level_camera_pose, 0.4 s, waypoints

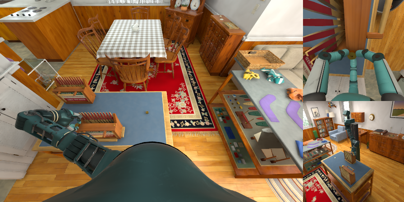R -473 628 269, -1 100 6, -48 5 -88, 19, tips 0 -22 152, 14 8 151, -14 8 152. Base. Camera 1692, 0 81 59, 100 0 0
R382657317499600506452505412019t500500500i500500500m500500500 B500500500

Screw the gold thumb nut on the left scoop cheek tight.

R382657318500600506418503443004t500508498i496497498m511493494 B501500500
